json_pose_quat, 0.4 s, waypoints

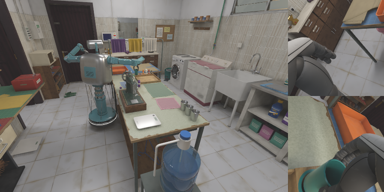R 476 -453 918, 1 2 -100, 21 98 2, 49, tips 15 12 124, 21 76 125, 3 76 125. L 391 411 1095, 0 0 -100, -100 0 0, 96, tips 15 12 123, 21 -106 124, 4 -106 125. Base. Camera -1637 -1167 1576, 86 23 -46, 27 -96 1
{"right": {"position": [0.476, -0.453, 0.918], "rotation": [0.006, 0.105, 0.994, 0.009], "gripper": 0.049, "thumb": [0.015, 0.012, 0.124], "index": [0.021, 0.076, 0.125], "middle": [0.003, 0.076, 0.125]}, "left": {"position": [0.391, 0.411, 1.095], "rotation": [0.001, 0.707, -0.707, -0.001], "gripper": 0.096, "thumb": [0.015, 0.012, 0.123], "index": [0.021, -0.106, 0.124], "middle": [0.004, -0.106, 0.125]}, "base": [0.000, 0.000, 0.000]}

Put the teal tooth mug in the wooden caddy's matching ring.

{"right": {"position": [0.476, -0.453, 0.908], "gripper": 0.034, "thumb": [0.017, 0.031, 0.121], "index": [0.020, 0.064, 0.123], "middle": [0.004, 0.069, 0.123]}}
